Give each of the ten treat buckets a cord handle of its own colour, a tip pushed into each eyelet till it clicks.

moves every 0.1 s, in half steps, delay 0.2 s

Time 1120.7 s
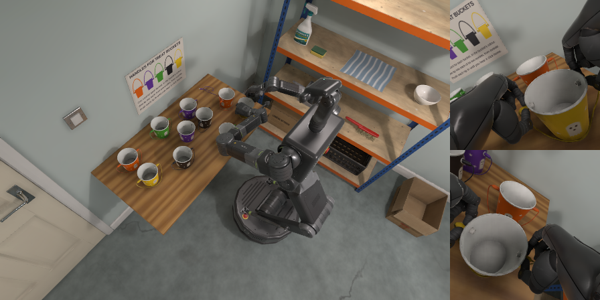C559 R567821540492599490422500563000t516536606i518557609m507545562r490543556l478542551e666792525 L548820516482590539576538447000t517465607i519445609m507455563r490457556l478458551e522779425

R500498498t501491502i499509499m500499505r500500503l500499501 Lt500508500i499490499m500501505r500501502l500500502
Rt501493502i499508500m500498507r500500504l501498505 L500498496t500505500m500500506r500502506l501502505
Rt500496500i499505499m500498508r500496505l501498504 Lm500500506r500501504l500501503
Rm500500506r500498505l501499506 Lt500499500m500500506r500501503l501502505
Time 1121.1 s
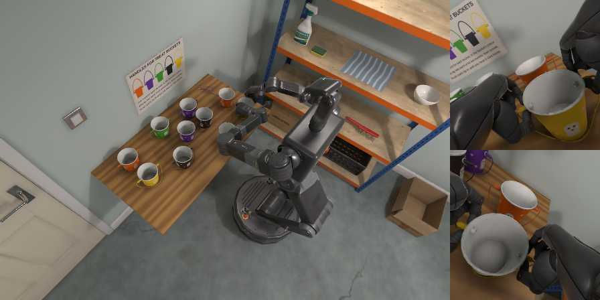C559 R567821540492599490422500563006t517532606i518561608m507544563r490543557l478542551e666792525 L548820516482590539576538447007t518470606i518440608m507455564r490457556l478458552e523779425

Rt500501499m500501505r500500503 Lr500502503l500501504
Rr500501503l500500504 Lm500501504r500502504l501501503
R500494498r500500502l500500502 Ll500500502
R502492500i500499500r500499503 L498496496
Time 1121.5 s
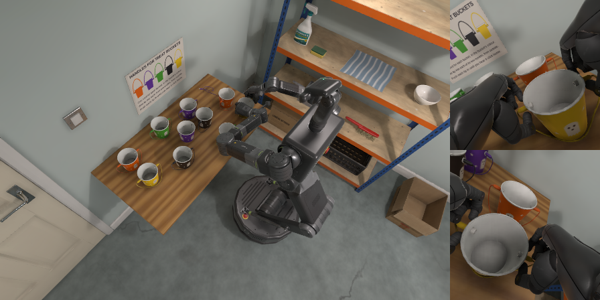C559 R567821540492599490422500563011t517528606i517566607m507543572r490541563l479539557e666792525 L548820516482590539576538447012t518472606i517434608m507456572r490460562l479461558e523779425

R502482500r500499501 L498490496r500499501l500500501
R504470502r500499501 L498480494r500499501
R504454504502502500500 L498468494
R506442510500506500500 L496458494r500500501
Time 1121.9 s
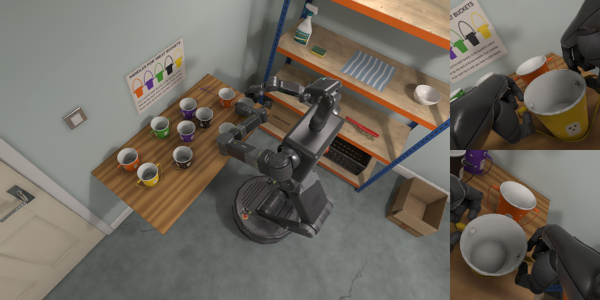C559 R567820540492599490422500563011t517529606i517566607m507544574r490540566l478539559e666791525 L548820516482590539576538447011t518471606i517434608m507457574r490461565l478461559e522779425

R508438520500512498500 L492450488e484474498
R511440532500518498500 L488446480500502500500e476468490
R515452544500526498500 L477450468498506500500
R517464556500532498500 L467456459496510502500
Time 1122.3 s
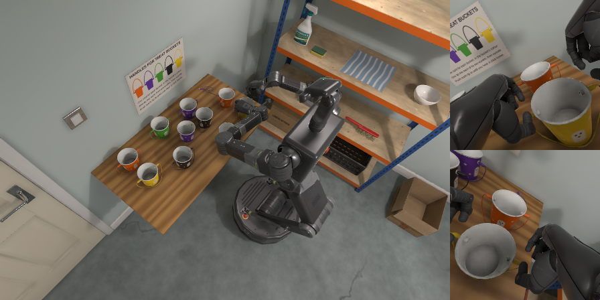C559 R568808544492599490426500567011t517529606i517565607m507544574r490540566l478539559e664787529 L547811515482590539576538446011t518471606i517434608m507457574r490460566l479461560e519774424

R519474562502536498500 L457464447494512502500i500501500
R519478564502538498500 L451470441492512502500e447470435
R519478566502540496500 L449476437492514502500e449468427
R519478568502540496500 L447476435492514502500e453466421
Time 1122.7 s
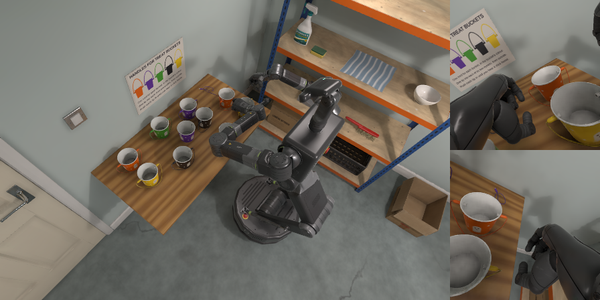C559 R572802555491599492442501582010t517529606i517565607m507544574r490540566l478539559e662784531 L540803506484591537571537440011t518471606i517434608m507457574r490460566l479461560e509768413

R519480566502540498500 L449476435494514502500e457468415
R521484564502538498500 L449476435494514502500e462468411
R521488566502538498500 L449478435492514502500e468468409
R519494566502538498500 L449476435492514502500e474464406
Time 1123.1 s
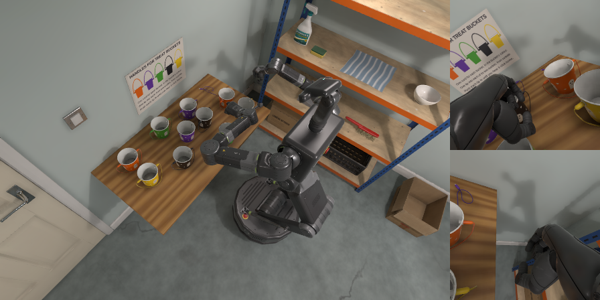C559 R575799567491599495464501593010t517529606i517565607m507544574r490540566l478539559e659782532 L531799495486593534566535433011t518471606i518435608m507457574r490460566l479461560e502763401

R519504566502540496500 L449476435492514502500e480464404
R519508566502540496500 L449476435492514502500e486464402
R519510566502540498500 L447476435492514502500e492466398
R519512566502538498500 L447476435494514502500e500466400
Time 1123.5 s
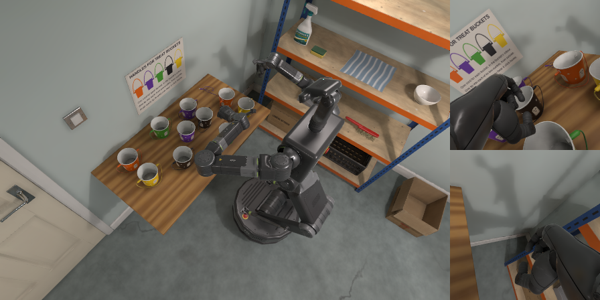C559 R579798581492600498489502599011t517529606i517565607m507544574r490540566l478539559e655781534 L521795483487594531558532425011t518471606i518435608m507457574r490460566l479461560e497757383

R519512566502538498500 L447476435494514502500
R521512566502540498500 L449478435492514502500
R519512562502538498500 L453478439494514502500
R517510554502532498500 L459480447494512502500
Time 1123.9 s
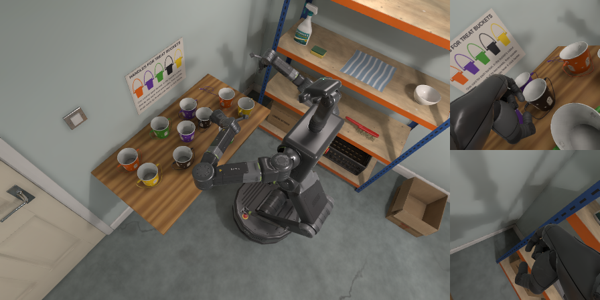C559 R583801595493600500516501599011t517529606i517565607m507544574r490540566l478539559e648779535 L510791470488595527550530419011t518471606i518435608m507457574r490460566l479461560e497750363

R513506542502524498500 L467484457496510502500
R509504530502518498500 L477488470496508502500
R504502516 L488492482
R502500506502504500500
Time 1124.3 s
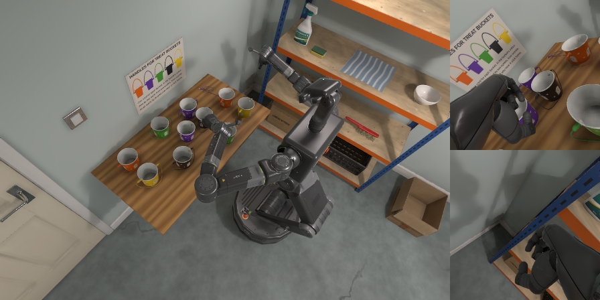C559 R586803606495600501538501593011t517529606i517565607m507544574r490540566l478539559e640776535 L502787459489596525542527413011t518471606i518435608m507457574r490460566l479461560e500746349

hold
hold
R502496498500500500500 L500498498
hold
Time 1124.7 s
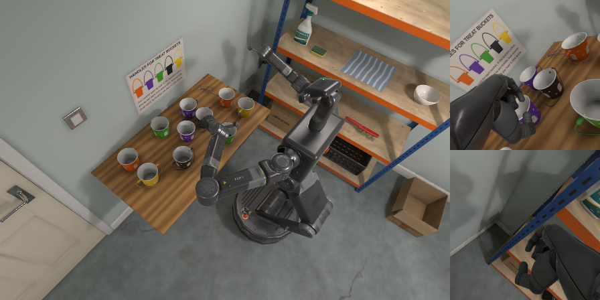C559 R587804608495600503542500591011t517529606i517565607m507544574r490540566l478539559e638776536 L500787457489597524541526412011t518471606i518435608m507457574r490460566l479461560e501745346

B501500502
B504502510
B509506524
B516510540
B521513553
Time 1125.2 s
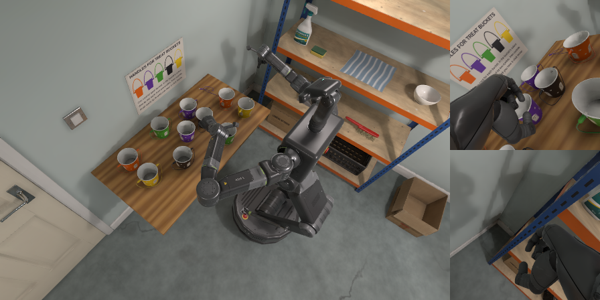C559 R579804608495600502539500592011t517529606i517565607m507544574r490540566l478539559e632776537 L498786454488597523544526414011t518471606i518435608m507457574r490460566l479461560e501745343

B524516563
R496500498 B526518567
B527518569
B525516564
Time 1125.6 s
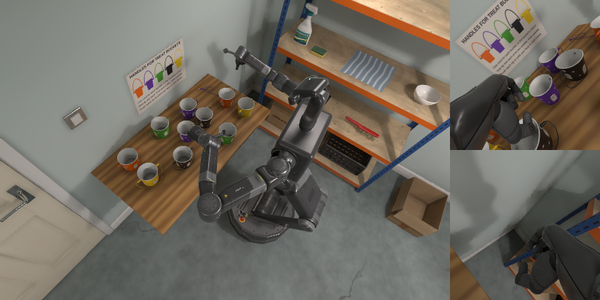C559 R532804598495600501522500598011t517529606i517565607m507544574r490540566l478539559e598776538 L479787432484597521558526423011t518471606i518435608m507457574r490460566l479461560e504745324

B522514557
B518512547
B512508532
B506504516
